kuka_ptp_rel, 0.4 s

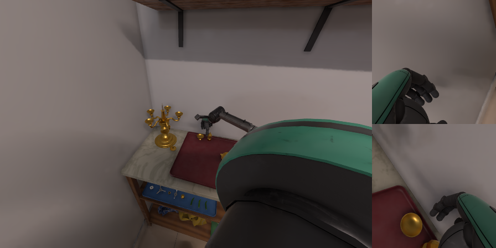R joints -5 64 7 79 47 -52 30, 435 -633 87, -1 0 -100, 81 -58 -1, 60, tips 15 9 124, 24 84 125, 6 84 125, -10 40 66, -22 39 59. L joints -41 12 0 132 3 -54 6, 268 230 -13, -3 4 -100, -100 5 3, 39, tips 15 -20 124, 21 -74 125, 4 -74 126, -12 -75 122, -28 -76 109. Torso joints 378. Base. Head -46 34. Camera 71 -64 604, 57 -59 -57, -72 -70 1

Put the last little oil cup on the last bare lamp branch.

R: PTP_REL {A1 2.58, A2 -0.46, A3 -2.15, A4 -2.45, A5 1.09, A6 1.24, A7 -2.99}
L: PTP_REL {A1 0.17, A2 -0.04, A3 -0.08, A4 -0.07, A5 -0.09, A6 -0.13, A7 0.01}
